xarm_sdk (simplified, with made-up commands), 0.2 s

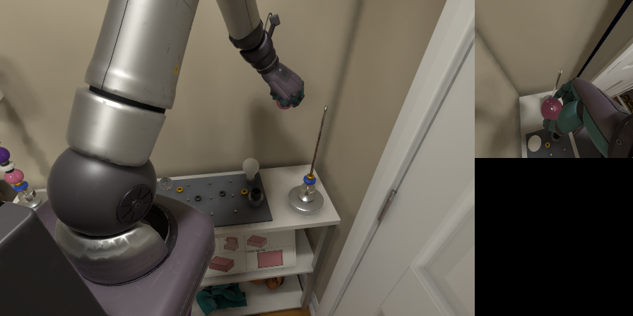R 605 -134 388, 44 9 -89, -15 -97 -18, 27, tips 15 18 124, 15 74 125, 6 44 63, -10 42 56, -22 41 51. Base. Camera -117 -219 765, 74 23 -64, 30 -95 0
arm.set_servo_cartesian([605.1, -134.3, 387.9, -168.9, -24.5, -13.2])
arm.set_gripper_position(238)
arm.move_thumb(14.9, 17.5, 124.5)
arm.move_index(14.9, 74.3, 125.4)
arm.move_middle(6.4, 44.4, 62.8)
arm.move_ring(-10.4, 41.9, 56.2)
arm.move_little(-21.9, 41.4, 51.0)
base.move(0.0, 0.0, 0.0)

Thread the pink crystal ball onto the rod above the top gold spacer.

arm.set_servo_cartesian([602.6, -185.1, 437.8, -169.0, -24.5, -14.2])
arm.set_gripper_position(103)
arm.move_thumb(16.2, 32.4, 122.3)
arm.move_index(16.6, 59.0, 122.6)
arm.move_middle(6.4, 44.5, 62.8)
arm.move_ring(-10.6, 42.1, 56.1)
arm.move_little(-21.2, 40.6, 51.6)
base.move(-0.1, 0.0, 0.0)
